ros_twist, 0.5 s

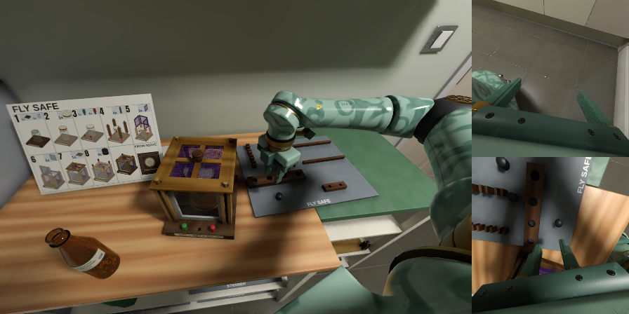R 411 -292 938, 0 -2 -100, -100 -10 0, 35. L -97 336 468, -71 -1 -71, 12 98 -13, 110. Base. Head -27 44. Camera 149 -37 1351, 64 -32 -70, -45 -89 0

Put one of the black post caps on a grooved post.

right_twist: {linear: {x: -0.045, y: -0.040, z: -0.105}, angular: {x: 0.03, y: 0.00, z: 0.03}}
right_gripper: {position: 0.035}
left_twist: {linear: {x: 0.000, y: 0.000, z: 0.000}, angular: {x: 0.00, y: 0.00, z: 0.00}}
left_gripper: {position: 0.110}
cmd_vel: {linear: {x: 0.000, y: 0.000}, angular: {z: 0.000}}
head: {pan: 0.00, tilt: 0.00}
